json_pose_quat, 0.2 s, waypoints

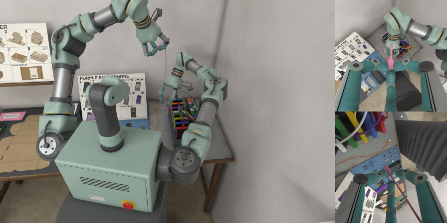R 518 -77 286, -43 25 -87, -72 48 50, 22, tips 0 -18 147, 17 10 147, -16 9 147. L 459 -44 604, 45 -21 -87, 3 -97 25, 10, tips 0 14 133, 13 -8 132, -9 -5 130. Base. Camera -365 -230 1002, 74 12 -66, 18 -98 2
{"right": {"position": [0.518, -0.077, 0.286], "rotation": [0.137, 0.459, -0.850, -0.220], "gripper": 0.022, "thumb": [0.000, -0.018, 0.147], "index": [0.017, 0.010, 0.147], "middle": [-0.016, 0.009, 0.147]}, "left": {"position": [0.459, -0.044, 0.604], "rotation": [0.120, 0.965, 0.043, 0.230], "gripper": 0.010, "thumb": [0.000, 0.014, 0.133], "index": [0.013, -0.008, 0.132], "middle": [-0.009, -0.005, 0.130]}, "base": [0.000, 0.000, 0.000]}

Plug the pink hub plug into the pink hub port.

{"right": {"position": [0.512, -0.071, 0.271], "rotation": [0.136, 0.459, -0.850, -0.221], "gripper": 0.020, "index": [0.015, 0.009, 0.147]}, "left": {"gripper": 0.000, "thumb": [0.000, 0.011, 0.132], "index": [0.009, -0.003, 0.129]}, "base": [0.000, 0.000, -0.001]}
